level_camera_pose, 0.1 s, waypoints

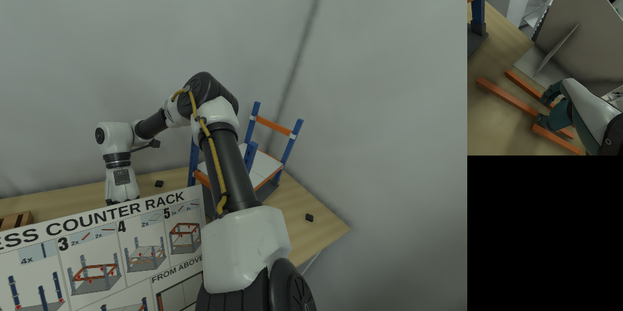R -207 482 379, 0 100 0, 52 0 -85, 23, tips 15 28 124, 23 66 125, 6 66 125, -10 40 67, -22 39 60. Base. Head -76 29. Camera 555, 10 53 84, 98 -20 0
R448620345500600500552500415023t500500500i500500500m500500500r500500500l500500500 B500500500 E500500

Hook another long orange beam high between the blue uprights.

R448626345499600500554500416022 B501501501 E503502
